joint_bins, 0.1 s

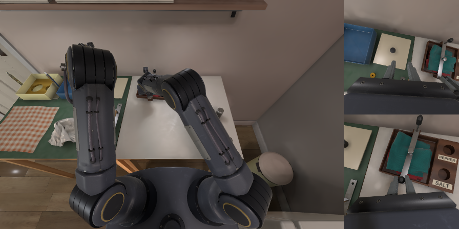R joints -44 71 -20 66 -16 28 33, 619 141 75, 49 13 -86, 26 -96 0, 18. L joints -23 50 -65 77 -129 -43 136, 645 359 189, 49 4 -87, 9 -100 1, 32. Torso joints 495. Base. Head 0 57. Camera 43 1 716, 54 0 -84, 0 -100 0

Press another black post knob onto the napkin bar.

128 128 128 128 128 128 128 74 128 128 128 128 128 128 128 74 128 128 128 128 128 128
